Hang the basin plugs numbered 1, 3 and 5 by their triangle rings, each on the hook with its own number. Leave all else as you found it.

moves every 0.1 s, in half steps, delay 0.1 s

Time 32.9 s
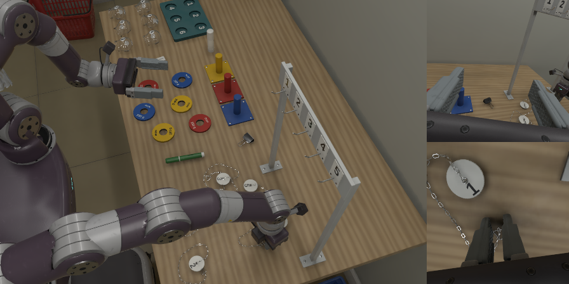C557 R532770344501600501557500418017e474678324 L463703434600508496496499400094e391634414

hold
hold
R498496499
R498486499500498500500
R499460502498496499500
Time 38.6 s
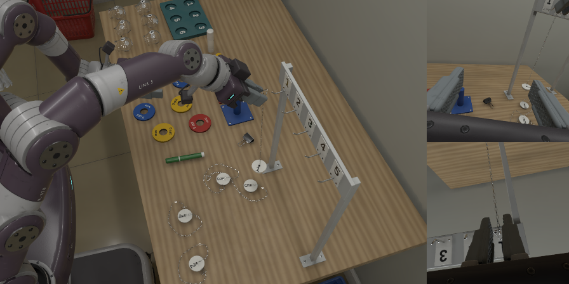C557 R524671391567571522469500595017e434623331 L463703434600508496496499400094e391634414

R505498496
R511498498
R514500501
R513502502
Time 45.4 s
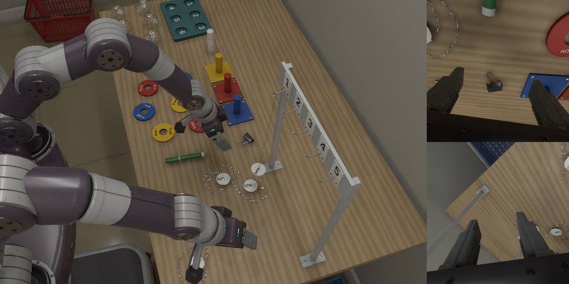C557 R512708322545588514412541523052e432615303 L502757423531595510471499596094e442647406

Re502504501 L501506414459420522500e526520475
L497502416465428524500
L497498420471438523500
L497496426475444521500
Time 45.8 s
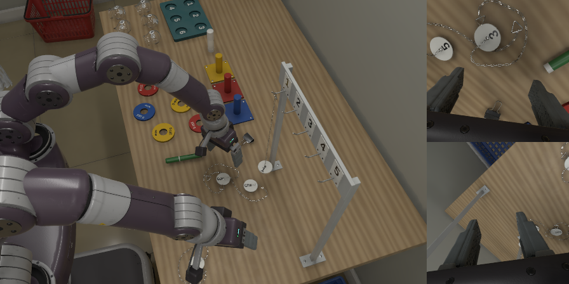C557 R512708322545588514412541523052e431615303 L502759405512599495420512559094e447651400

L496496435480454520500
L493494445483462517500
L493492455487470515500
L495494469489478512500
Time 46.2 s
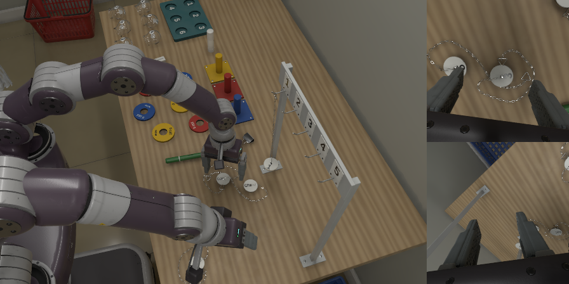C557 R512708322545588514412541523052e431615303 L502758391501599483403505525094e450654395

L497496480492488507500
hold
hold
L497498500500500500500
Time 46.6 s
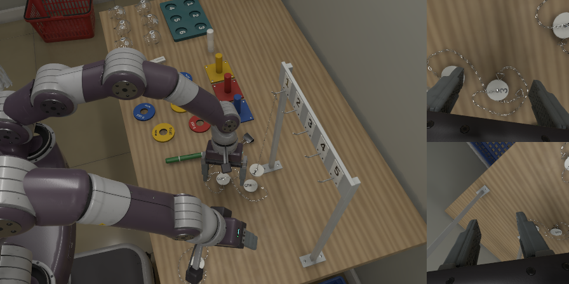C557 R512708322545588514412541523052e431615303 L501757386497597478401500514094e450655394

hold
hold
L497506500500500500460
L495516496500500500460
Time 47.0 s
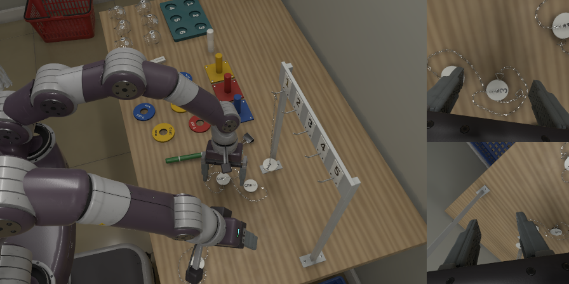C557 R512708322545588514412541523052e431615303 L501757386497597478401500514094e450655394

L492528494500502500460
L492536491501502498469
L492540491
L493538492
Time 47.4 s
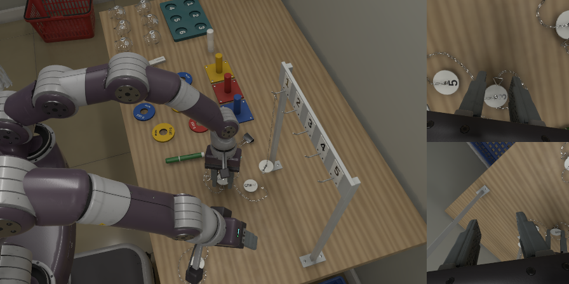C557 R512708322545588514412541523052e431615303 L500763385496597478401500515025e452658394

L494530495
L497520498
L496510499
L497504500
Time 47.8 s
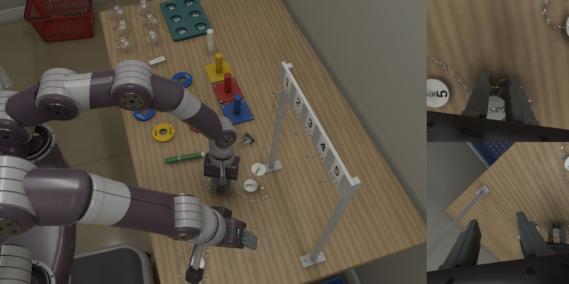C557 R512708322545588514412541523052e431615303 L499770383496598478401500515025e453663393

hold
hold
hold
L497502500499500502497
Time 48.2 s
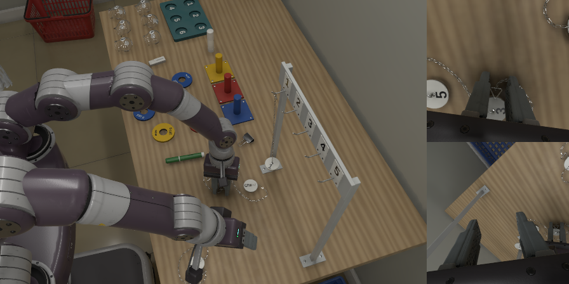C557 R512708322545588514412541523052e432615303 L499770383497598478401500515025e453663393

hold
L500502500498500499497
hold
L501502498501500498497
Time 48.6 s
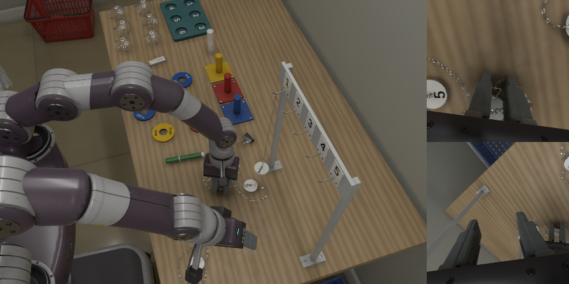C557 R512708322545588514412541523052e432615303 L499770383496597478401499515021e453664393

hold
L503502500500502497497
hold
L498502499498500499500
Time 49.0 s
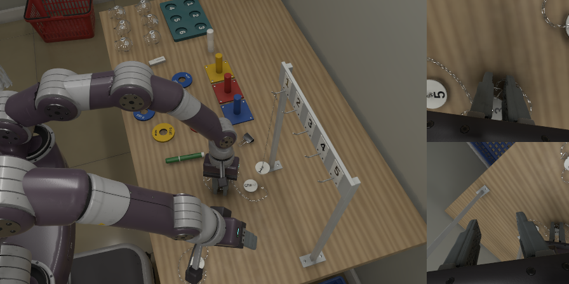C557 R512708322545588514412541523052e432615303 L499770384496598478401500516018e453663393

L498502499
hold
hold
hold
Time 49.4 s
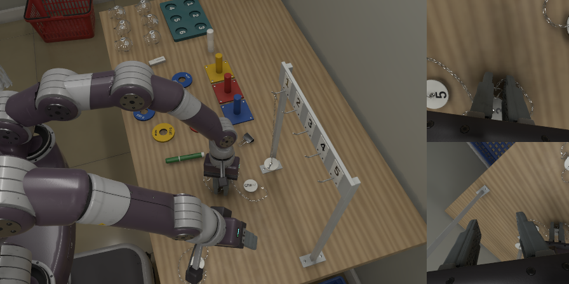C557 R512708322545588514412541523052e432615303 L499770383496597478401500516017e453663393

L497494500
L492478504
L473444517501502498500
L452412534504506495500
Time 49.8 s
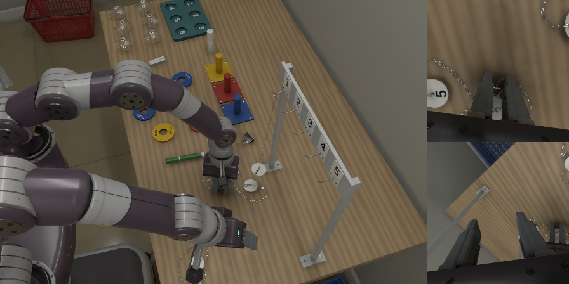C557 R513708322545588514412541523052e432615303 L499769384496597478401500516017e452661393

L454388556507514488500
L473378567510524483500
L505376568515532479500
L533376557521536475500
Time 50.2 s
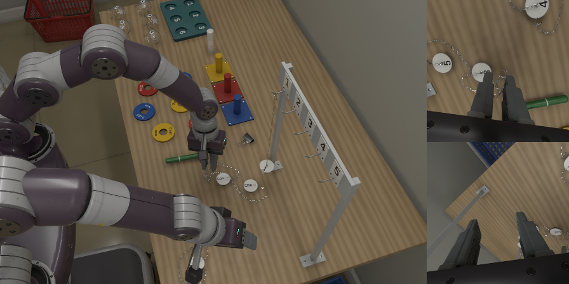C557 R512708322545588514412541523052e431615303 L491747394504598482404508526017e441639397

L550376517523538475500
L554374478526538475500
L531372458529536474500
L502372457529536474500
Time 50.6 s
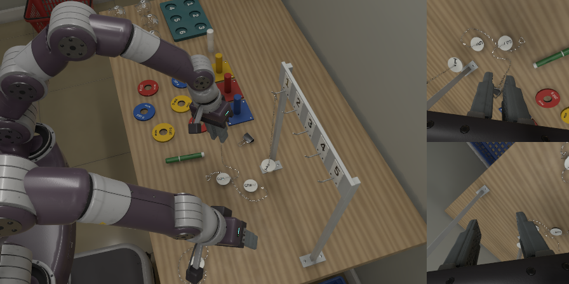C557 R513708322545588514412541523052e432615303 L502717398522598497420520557017e427623392

L489374474529536477500
L490378490531536478500
L500384490533536479500
L513394482533534479500
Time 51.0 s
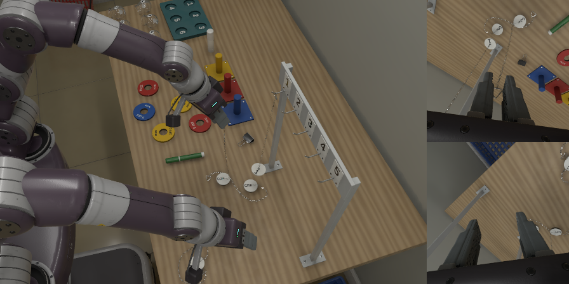C557 R512708322545588514412541523052e432615303 L501690393540591511442516580017e410613387

L529412467531532481500
L542430454530532483500
L548456448525530486500
L548476448520526490500
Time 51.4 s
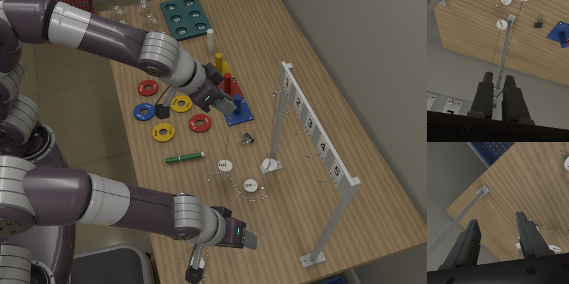C557 R512708322545588514412541523052e432615303 L507674386554582518463504593017e408612384

L544488450512520491500
L542496454502512494500
L543498452496506495500
L547500450495504496500
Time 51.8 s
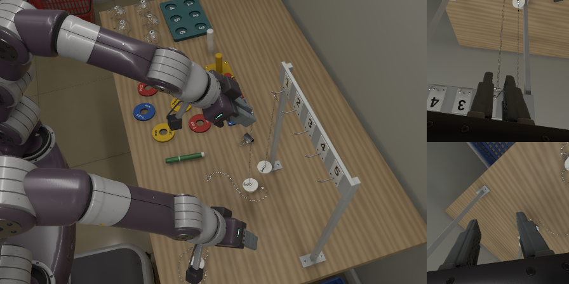C557 R512708322545588514412541523052e432615303 L518670376561577517477496597017e414615380

L547500450
L542500454497502498500
L525498469
L512498487
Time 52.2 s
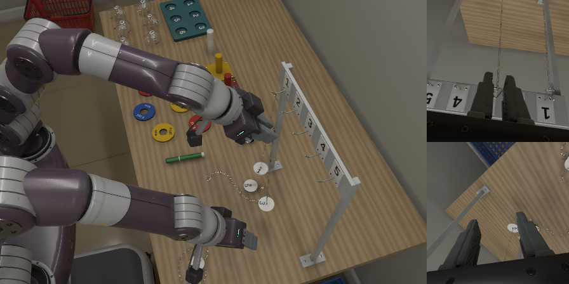C557 R513708322545588514412541523052e432615303 L528671365562577514479499598017e424622375

L502498497498500499500
hold
hold
hold
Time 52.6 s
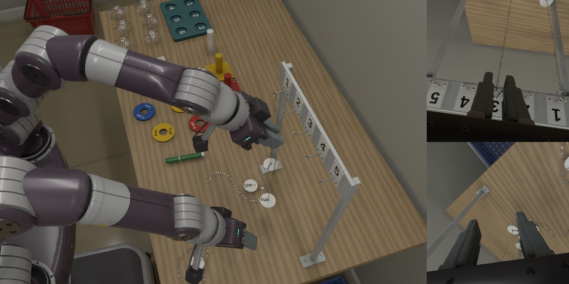C557 R512708322545588514412541523052e431615303 L530671363563577514479500598017e426623374

hold
hold
L495496504
hold
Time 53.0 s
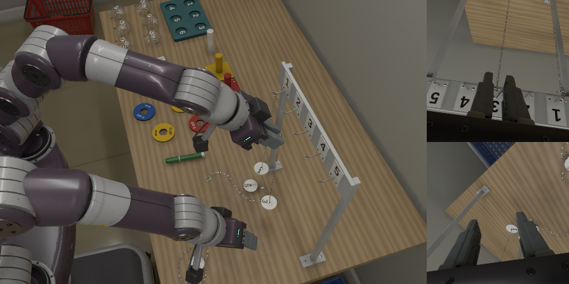C557 R513708322545588514412541523052e432615303 L530671363563577514479500598017e426623374

L496496502
hold
hold
hold
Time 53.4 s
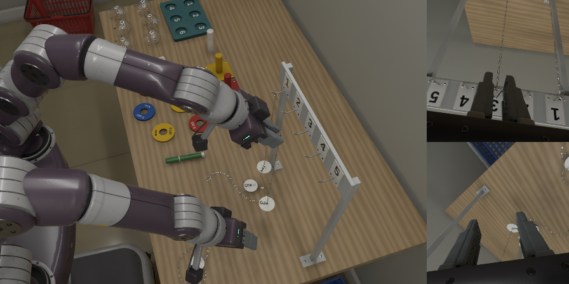C557 R512708322545588514412541523052e432615303 L530670363563577514479500598017e426623374

hold
L509502504
L522506507
L524508508
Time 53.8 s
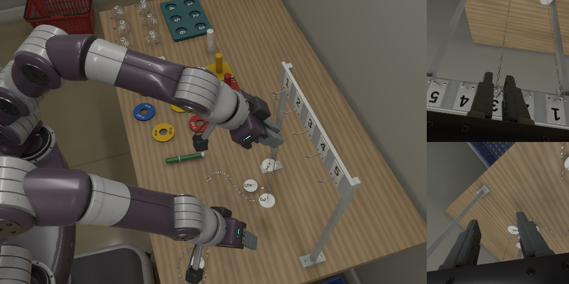C557 R512708322545588514412541523052e432615303 L531671364563577514479500598017e428625374

L517506507
L511504506
L509502504
L509504504
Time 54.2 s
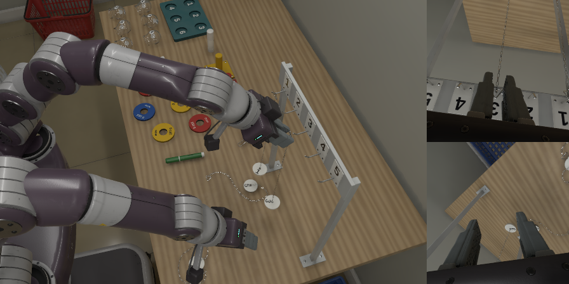C557 R513708322545588514412541523052e432615303 L535673365562577514479500598017e431627374

L511506506
L510508507
L508508506
L505506504
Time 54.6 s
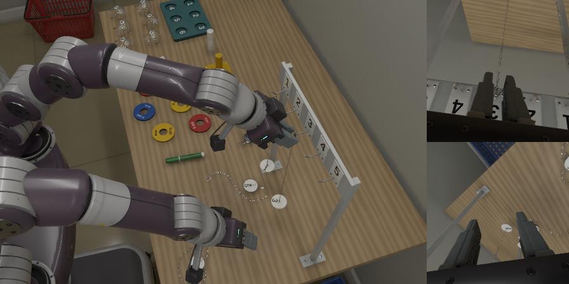C557 R513708322545588514412541523052e432615303 L538674366563577514479500598017e434630374

L503504502
hold
L499500502
L496500502
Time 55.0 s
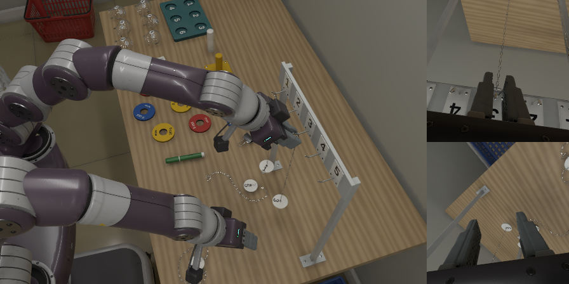C557 R512708322545588514412541523052e431615303 L539676366563577514479500598017e435631374

L496500502500500500513
hold
hold
hold
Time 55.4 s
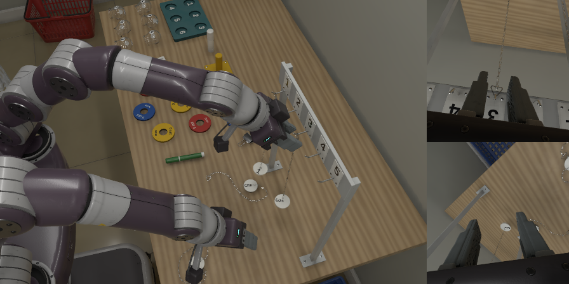C557 R512708322545588514412541523052e432615303 L539676366563577514479500598030e435631374

hold
hold
hold
L488498499
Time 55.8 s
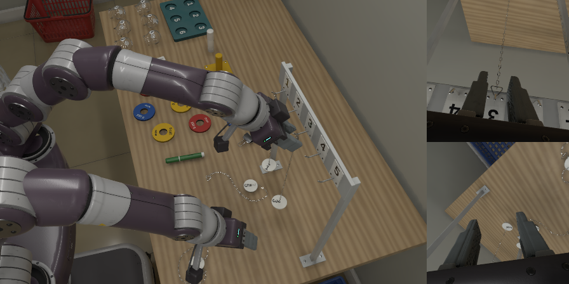C557 R512708322545588514412541523052e432615303 L539676366563577514479500598030e435631374

L475498497
L454498491
R496498502 L436498493
R496502509498496499500 L432498507
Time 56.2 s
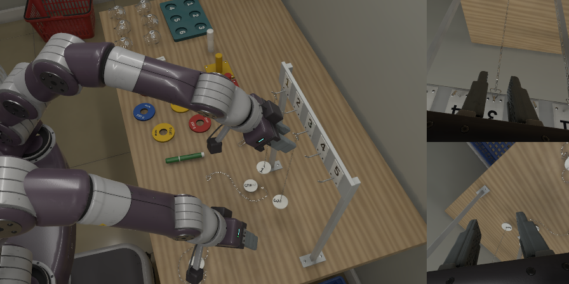C557 R513708322545588514412541523052e432615303 L534676365563577514479500598030e430627374

R493508522494490498500 L433502530499498502540
R489526552484476498500 L430508565499494504540
R484544583475462497500 L422512599498492506540
R480558605471452496500 L417512615498492506526
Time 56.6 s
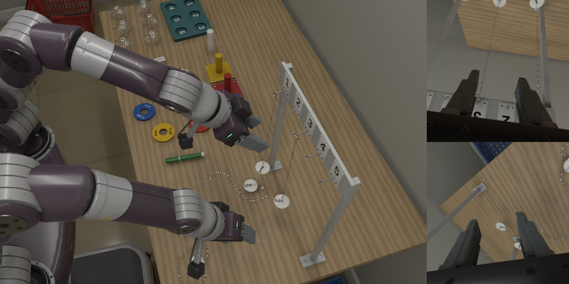C557 R511711327544589513410543512052e433616306 L520677371563577514477500597068e417617379

R478566618468446496500 L414512620500492507500
R477572622465442497500 L411514624501490508500
R478570621467442498500 L414514620501490508500
R477572622468442499500 L413514622502490507500
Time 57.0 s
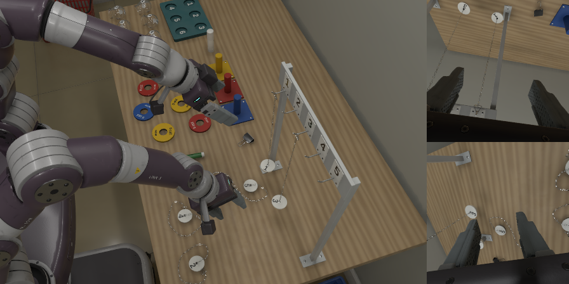C557 R507726351542591508415542467052e440625321 L502680396559579517472500596094e402610388

R475572621470442500500 L414514620502490507500
R475570621470442500500 L417512615502488507500
R478570618469440502500 L424512606502488507500
R480568605470440503500 L438512584501490506500
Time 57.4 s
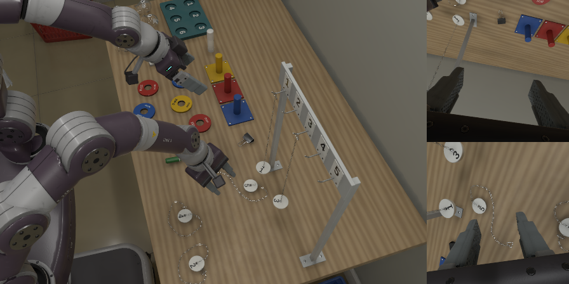C557 R502742378539592503439528426052e443641341 L484683421554581521466499594094e390607392

R482566589473442503500 L457508558501492506500
R488554563476446502500 L476504532502494504500
R493540537480452503500 L489502512500494503500
R496526519486464502500
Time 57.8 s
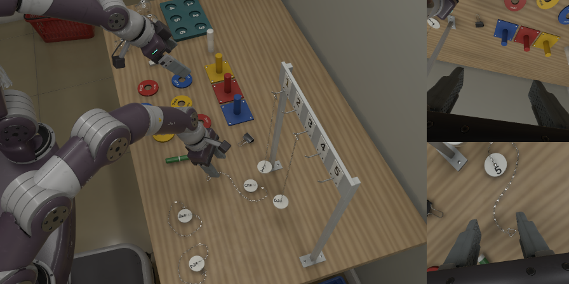C557 R499756397536593498475507403052e444659355 L474685435551583523461498592094e388607393

R498512506493478500500
hold
R500500497 L497498500
hold
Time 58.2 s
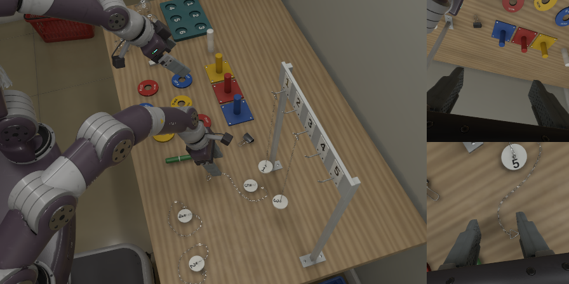C557 R498760400536593497494499400052e444663357 L474686435550583524459498591094e388607393

hold
hold
hold
L499496494
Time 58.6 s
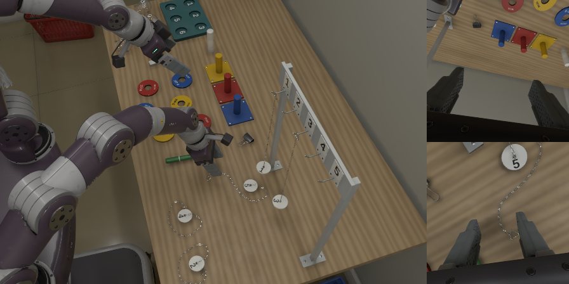C557 R498760400536593498493500400052e444663357 L474686436550583524459498591094e388607393

L499496492
hold
hold
L500498497
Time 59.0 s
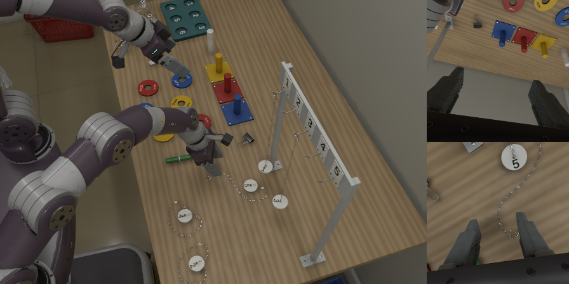C557 R498760400536593498493500400052e444663357 L474685435550583524459498591094e388607393

hold
hold
R498498499500500500466
R502506497
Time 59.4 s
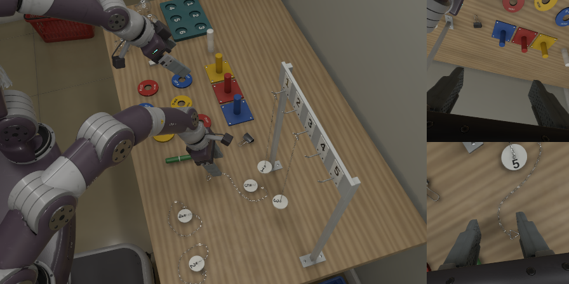C557 R498760400536593498493500400052e444663357 L474686435550583524459498591094e388607393

R507516498
R514526498
R516532499
R511530498
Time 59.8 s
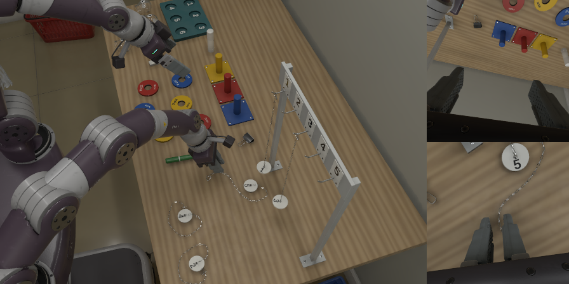C557 R500764400536593497493500400018e446667358 L474685435550583524459498591094e388607393

R507522498
R502512497
R500506497
hold
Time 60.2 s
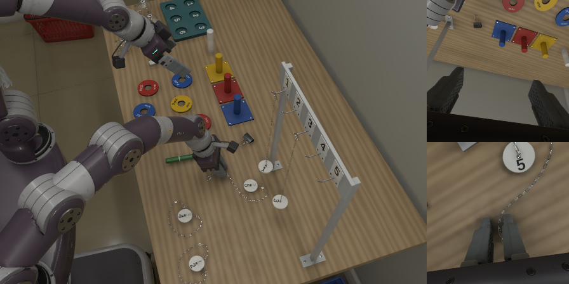C557 R502769399536593497493500400018e447672358 L474686435550583524459498591094e388607393

hold
hold
R498500499
R498502499
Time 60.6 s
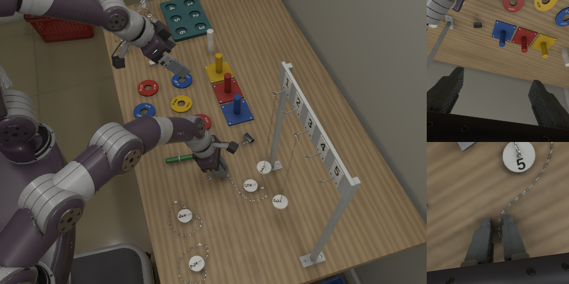C557 R502769399536593497493500400018e447673358 L474685435550583524459498591094e388607393

hold
hold
R498502499500500500482
hold
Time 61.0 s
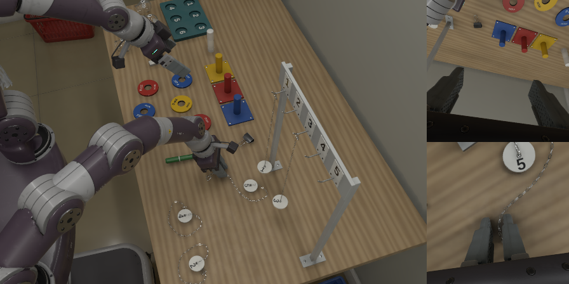C557 R502769400536593498493500400018e447673358 L474685435550583524459498591094e388607393

hold
hold
hold
hold
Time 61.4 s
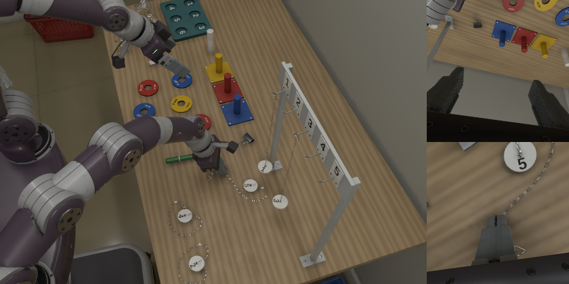C557 R502769400536593498493500400001e447673358 L474685435550583524459498591094e388607393

R497498488500508503500
R495494476501520508500
R492492460502536511500
R492492447502548514500
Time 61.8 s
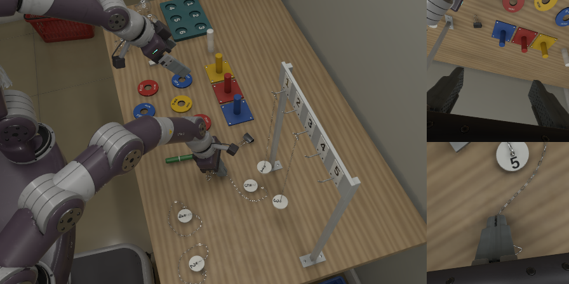C557 R502769397532595495483500401001e448671357 L474686435550583524459498591094e388607393

R497496443505554514500
R508498446506556512500
R511502458502548507500
R512502474500538503500
